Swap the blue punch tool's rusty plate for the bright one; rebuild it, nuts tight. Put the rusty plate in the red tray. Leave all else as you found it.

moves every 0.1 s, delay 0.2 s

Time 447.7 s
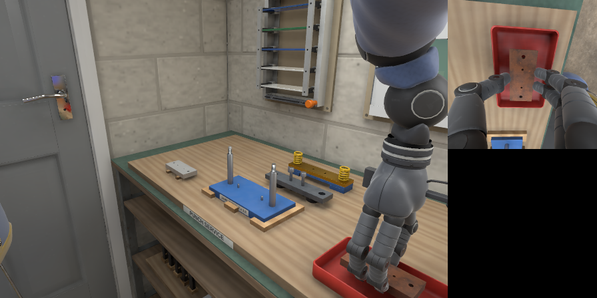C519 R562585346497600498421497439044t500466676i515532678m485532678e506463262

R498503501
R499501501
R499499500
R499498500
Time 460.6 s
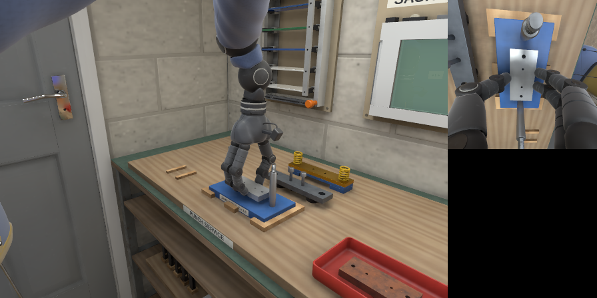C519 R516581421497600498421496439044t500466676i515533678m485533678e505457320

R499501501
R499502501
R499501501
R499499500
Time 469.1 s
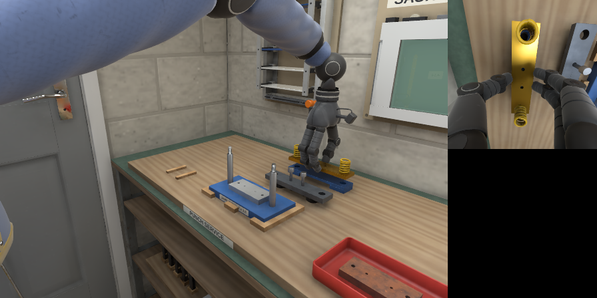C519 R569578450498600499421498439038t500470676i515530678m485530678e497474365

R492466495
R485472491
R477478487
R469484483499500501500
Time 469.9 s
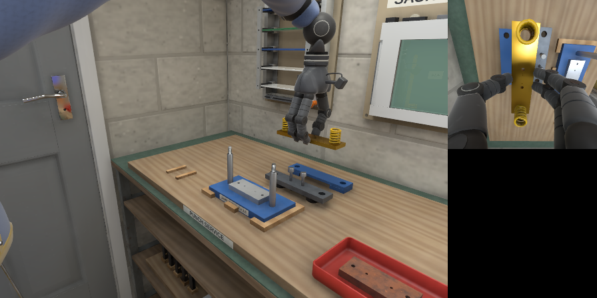C519 R553556442499600499421498439038t500470676i515530678m485530678e495452346

R451487474e502484463
R452489475e501487467
R456489477e501489471
R463491481499500502500e501493478
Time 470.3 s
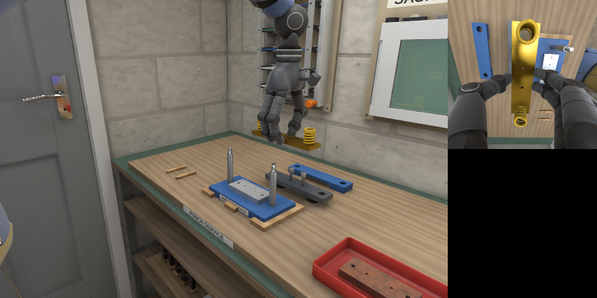C519 R536553432499600499421498439038t500470676i515530678m485530678e496446331

R470493485e501496484
R478500489e502501489
R483506492e504505493
R490511496e506508497
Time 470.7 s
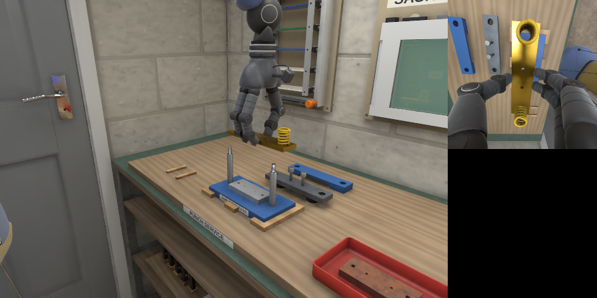C519 R519550422498600498421497439038t500470676i515530678m485530678e496441318

R495512499e507509501
R498507500e505506502
Re502503502
hold
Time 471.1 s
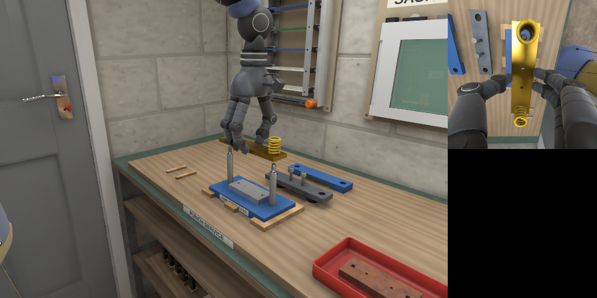C519 R515555421497600498421497439038t500470676i515530678m485530678e498444317

R498496501
hold
hold
R499497501
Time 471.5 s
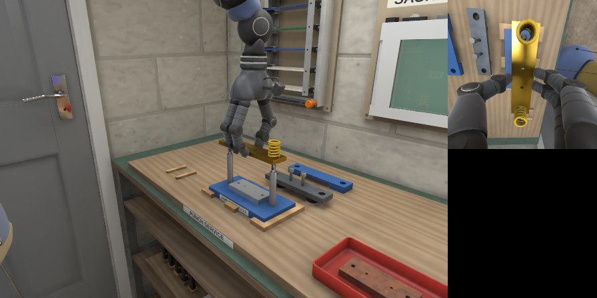C519 R515556421497600498421496439038t500470676i515530678m485530678e498444317

R499497501
R499497501
R499497501
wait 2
R499500501
R499503501
R499507501
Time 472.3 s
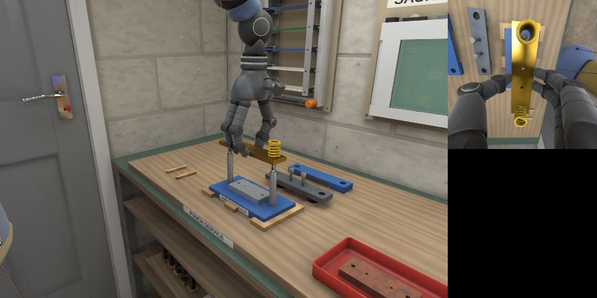C519 R516557421497600498421496439038t500470676i515530678m485530678e498444317

R499509501
R499508500
R498506500
R498506500
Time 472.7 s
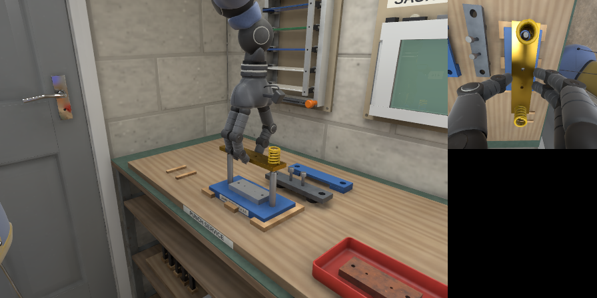C519 R516561421497600498421496439038t500470676i515530678m485530678e500447318

R499508501
R499512501
R499517501e506511504
R499519500e506512504
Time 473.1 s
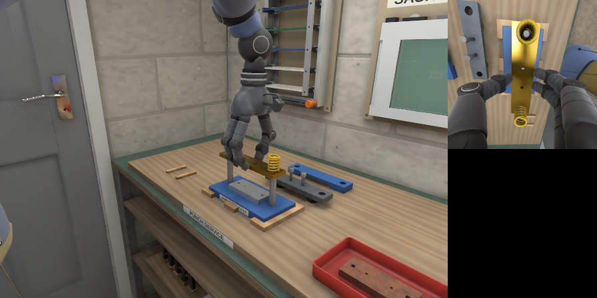C519 R516566421497600498421496439038t500470676i515530678m485530678e501449318

R499519500e507513504
R498519500e508514503
R498517500e507513504
R499512501e505510503
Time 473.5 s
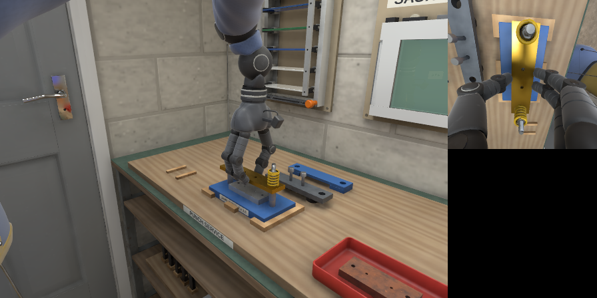C519 R516575421497600498421496439038t500470676i515530678m485530678e504454319

R499506501e503506502
R499502500e502504501
R498501500e502504501
Re502504501
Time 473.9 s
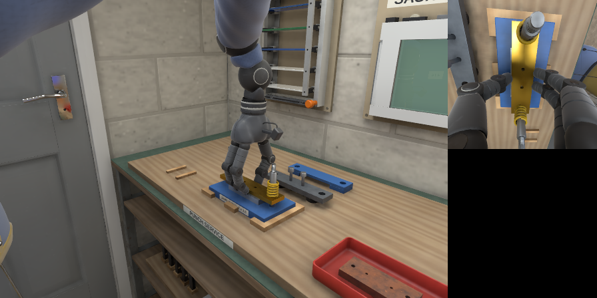C519 R516581421497600498421496439038t500470676i515530678m485530678e506458320

hold
hold
R499497501
hold
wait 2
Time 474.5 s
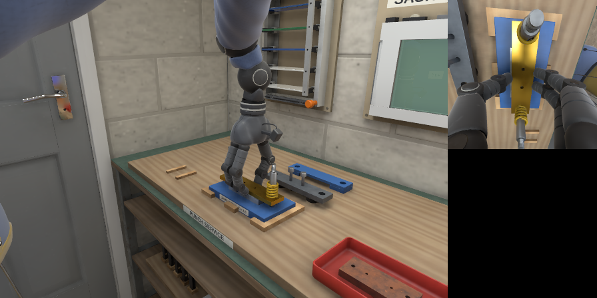C519 R516582421497600498421497439038t500470676i515530678m485530678e506458320

R499500500t500516495i500486496m500486496
R499501500t500503499i500498499m500498499
R499501500t500499500i500501500m500501500
Rt500498500i500502500m500502500
Rt500497500i500503500m500503500
Rt500494500i500506500m500506500
R498501500t500490500i500508500m500508500
Rt500490501i500506500m500506500
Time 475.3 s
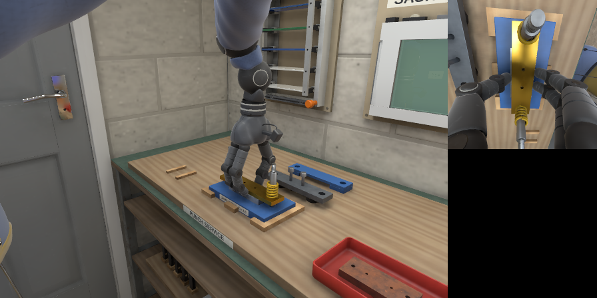C519 R516582421497600498421497439044t500466676i515533678m485533678e507459320

Rt500495501
Rt500500501
R499497501
R499494501t500501500
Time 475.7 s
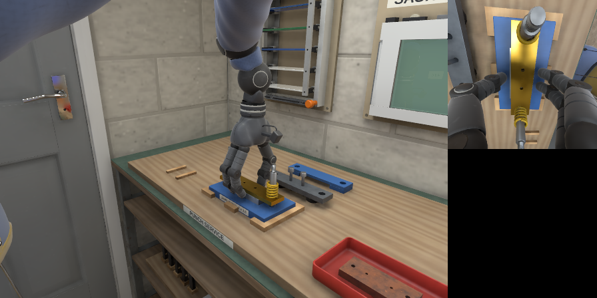C519 R516583421497600498421496439060t500457677i515540678m485540678e507459320

R499485501500500499500
R499476500
R500467501
R502464502
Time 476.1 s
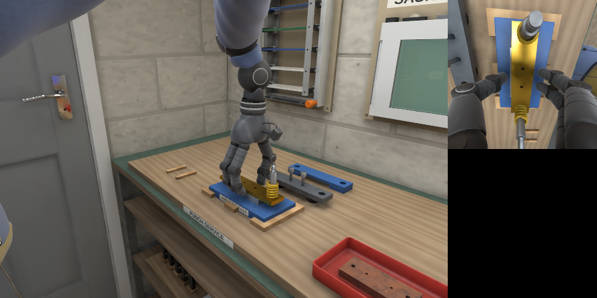C519 R516580421497600498421497439059t500458677i515540678m485540678e506457320

R510468504500500500500e491485501
R518475507e492489506
R527486509e496497512
R533494511e499504516
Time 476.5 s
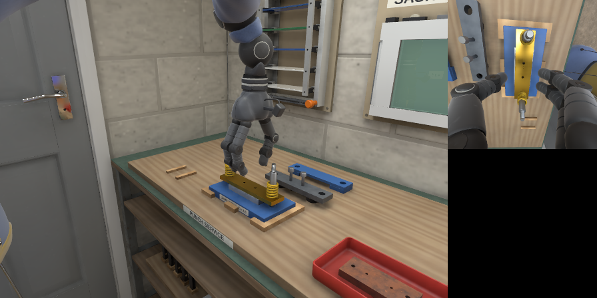C519 R518566422498600498421497439059t500458677i515540678m485540678e502450318

R541499513500500499500e500508521
R545499515e499509525
R540499513
R531501510
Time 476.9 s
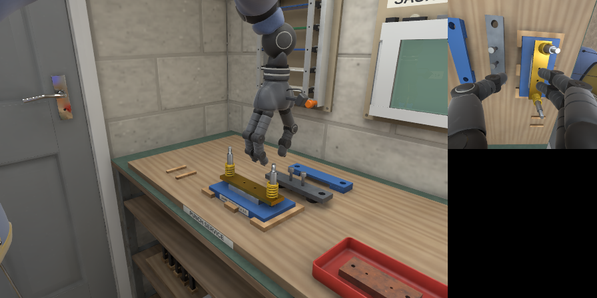C519 R535563427498600498421497439059t500458677i515540678m485540678e500451328

R520509507
R513516504
R506519502
R501518501
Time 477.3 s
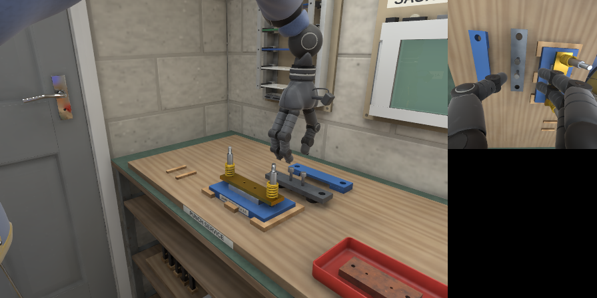C519 R546565430498600498421497439059t500458677i515540678m485540678e501454334

R498511501
hold
hold
hold
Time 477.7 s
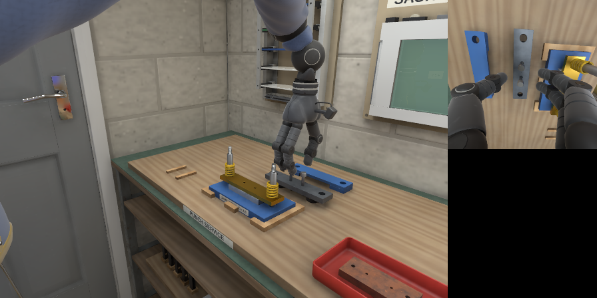C519 R548572431498600498421497439059t500458677i515540678m485540678e503458335

R499505500t500501500
R499512501t500504499i500497500m500497500
R499517501t500501500i500500501m500499500
R499519501t500504499i500497500m500497500
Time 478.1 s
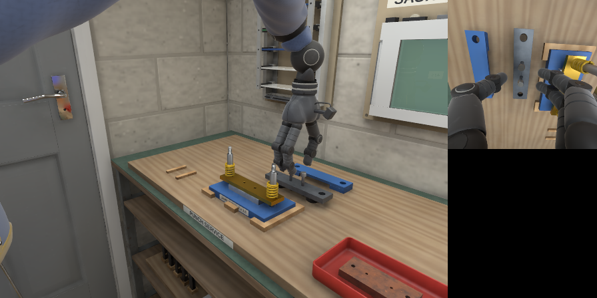C519 R548573431499600499421498439059t500458677i515540678m485540678e503459334

R499519500t500499500i500499500m500501500
R499517500i500500499m500501500
R498515500i500501500m500501500
R498513501
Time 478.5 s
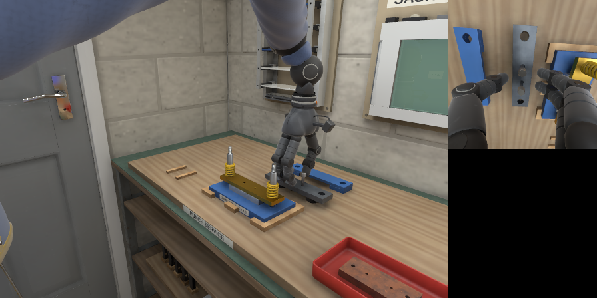C519 R548581431498600498421498439054t500461676i515538678m485538678e506464335

R499507501
hold
hold
hold
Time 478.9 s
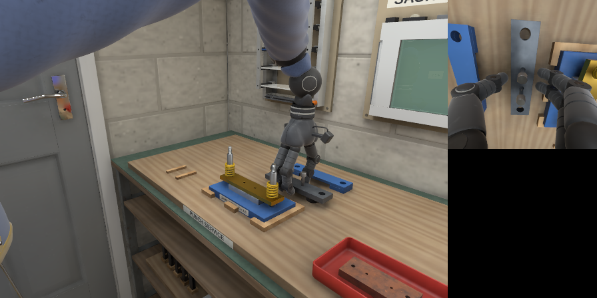C519 R548587431498600498421498439056t500460676i515539678m485539678e507467335

R499499500
hold
hold
R499499500
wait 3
Rt500505500i500495500m500495500
hold
Ri500495500m500495500
Rt500505500i500495500m500495500
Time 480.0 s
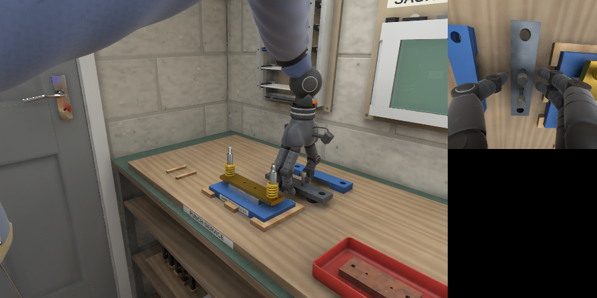C519 R548587431498600499421498439055t500460676i515538678m485538678e507467335

Rt500505500i500495500m500495500
Ri500495500m500495500
Rt500499500i500495500m500495500
Rt500505499i500496499m500496499
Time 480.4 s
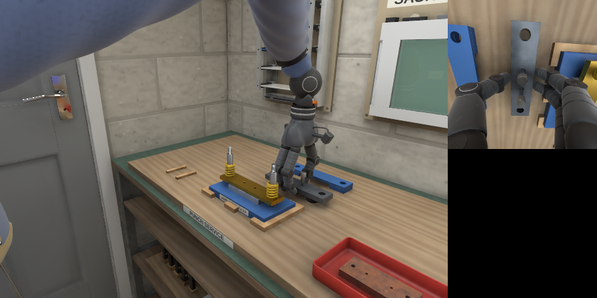C519 R548587431498600499421498439042t500467677i515531678m485531678e507467335

Rt500516495i500489497m500489497
Rt500527491i500482494m500482494
Rt500528489i500479493m500479493
R499498500t500528489i500478493m500478493
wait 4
R499497500
hold
hold
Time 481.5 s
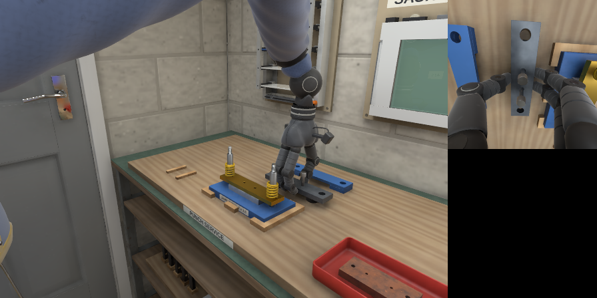C519 R548587431498600498421498439038t500469676i515529678m485529678e507467335

hold
R498492500e498497502
R498486500e496493502
R499477501
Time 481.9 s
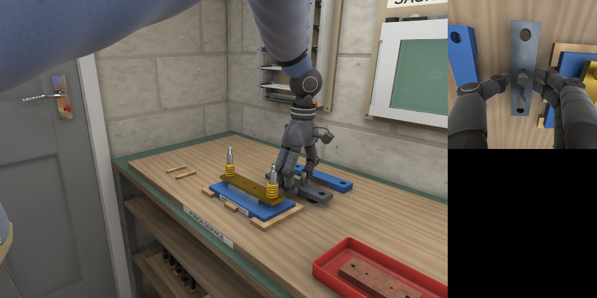C519 R548587431498600498421498439038t500469676i515529678m485529678e507467335

R499470501
R499461501
R499457501
R499456501
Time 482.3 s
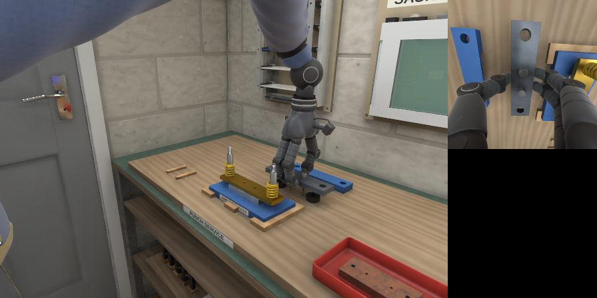C519 R548580431498600499421498439038t500469676i515529678m485529678e505462334

R498458501
R496460500
R493464499
R485470496e491485497
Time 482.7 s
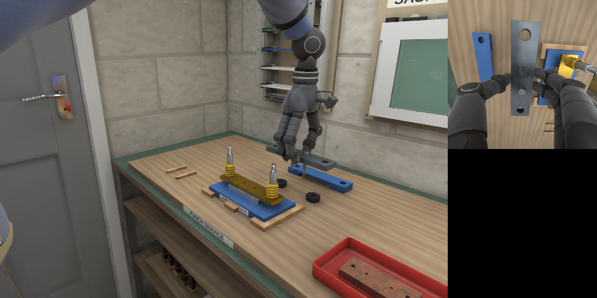C519 R548563431499600499421498439038t500469676i515529678m485529678e500454334

R477476493e493485492
R470484491499500501500e497489487
R466490490e499492484
R461494489e500494482
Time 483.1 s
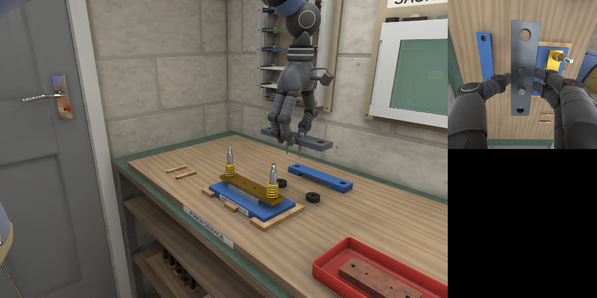C519 R542552429499600499421498439038t500469676i515529678m485529678e497446331

R458495488e500494480
R462495489e500495484
R469496491e501498488
R477502494e503502493
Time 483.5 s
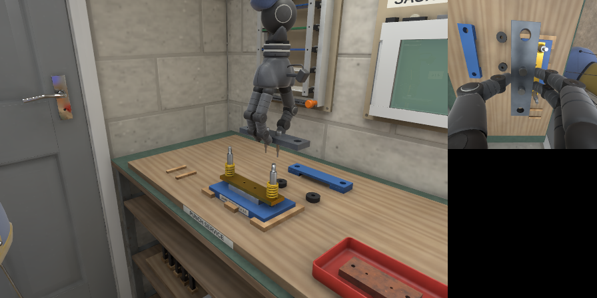C519 R527550424498600498421497439038t500469676i515529678m485529678e496443322

R483508496e505506496
R490512498e506508499
R495511499e506509501
R497505500e504506502
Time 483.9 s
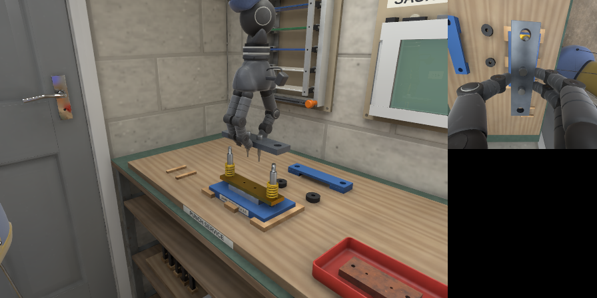C519 R517552421498600498421497439038t500469676i515529678m485529678e497442317

Re502503502
hold
hold
hold
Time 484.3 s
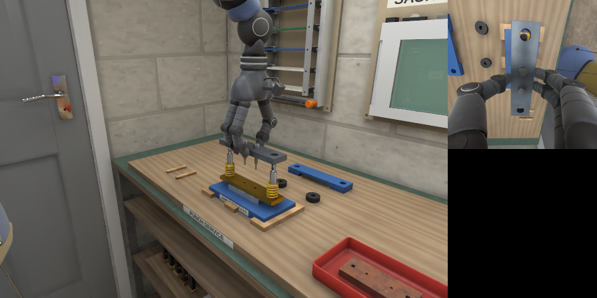C519 R515556421498600498421497439038t500469676i515529678m485529678e498444317

hold
R499497501
hold
R499497501
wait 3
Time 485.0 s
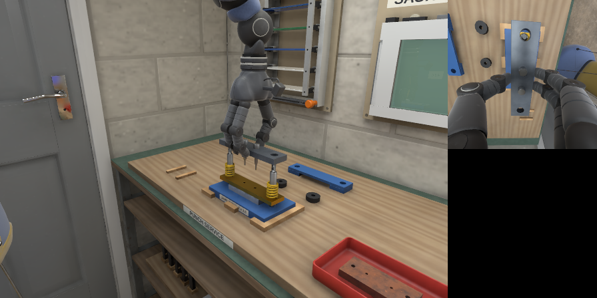C519 R516557421497600498421497439038t500469676i515529678m485529678e499445317

R498499501
R498502501
R499505501
R499507500
R498507500
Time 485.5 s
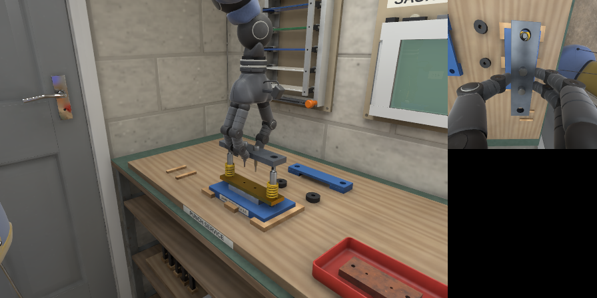C519 R516559421498600498421497439038t500469676i515529678m485529678e499445317

R498505501
R499504501
R499504501
R499505500
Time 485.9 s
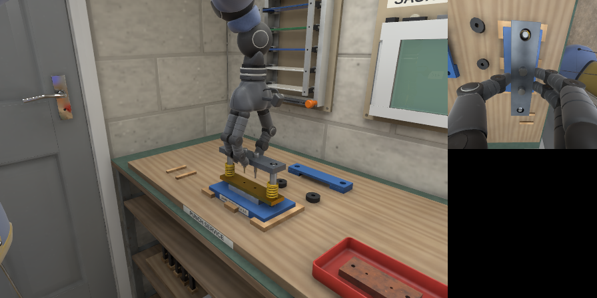C519 R515563421497600498421497439038t500469676i515529678m485529678e501448317

R499506500e503505502
R499506500e503505503
R499506501e503506503
R498504501e503506502
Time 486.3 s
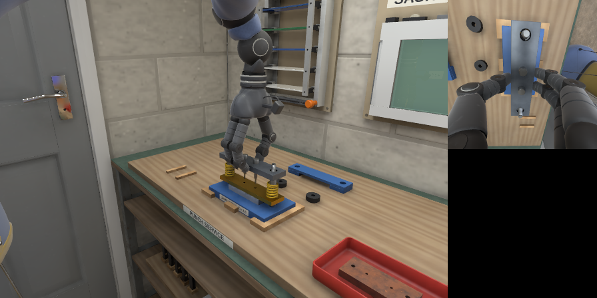C519 R516567421497600498421497439038t500469676i515529678m485529678e502450318

R498502501e502505502
R499501500e502504501
R499501500e502504502
Re502503502
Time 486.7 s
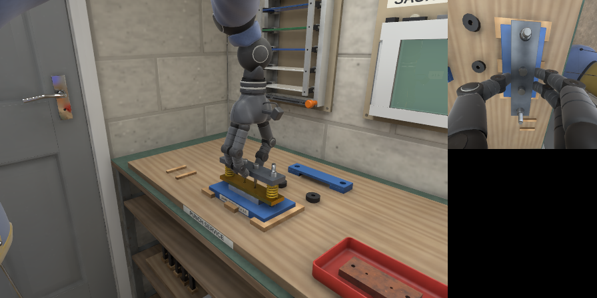C519 R516570421498600498421497439038t500469676i515529678m485529678e503452318

R498498501
hold
hold
R499496501
hold
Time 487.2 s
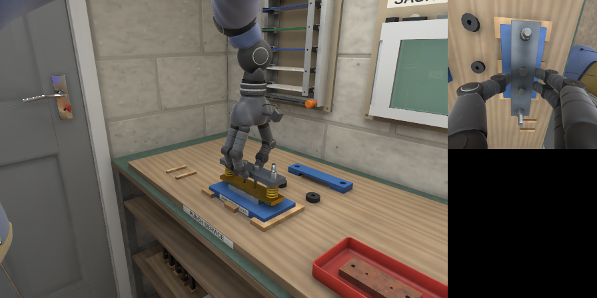C519 R516571421498600498421497439038t500469676i515529678m485529678e503453318

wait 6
R498500500t500519494i500484495m500484495
Rt500506499i500495499m500495499
R498500500t500499500i500501500m500501500
Rt500498500i500503500m500502500
R499501501t500497500i500504500m500504500
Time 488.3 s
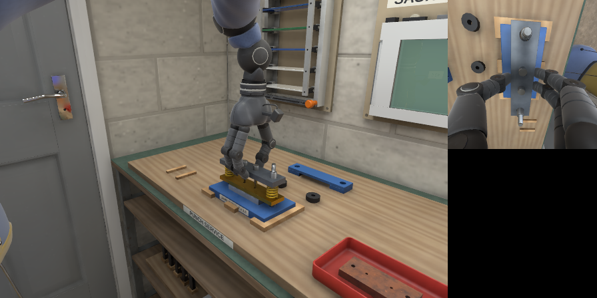C519 R516571421498600498421497439039t500468676i515530678m485530678e504453318

Rt500497500i500505500m500505500
Rt500491500i500508500m500508500
Rt500493500
hold
